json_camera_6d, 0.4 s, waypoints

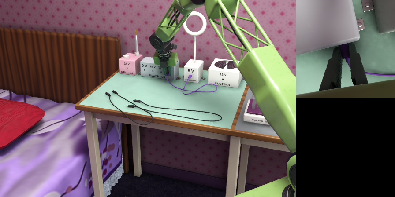R 105 -120 1838, 18 66 73, 93 14 -34, 16. Camera 737, -3 -90 -44
{"arm": {"position": [0.105, -0.120, 1.838], "rotation": [0.327, -0.741, 0.586, 0.929, 0.137, -0.345], "gripper": 0.016}}

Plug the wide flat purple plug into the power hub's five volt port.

{"arm": {"position": [0.106, -0.118, 1.838], "rotation": [0.325, -0.747, 0.580, 0.929, 0.138, -0.343], "gripper": 0.000}}
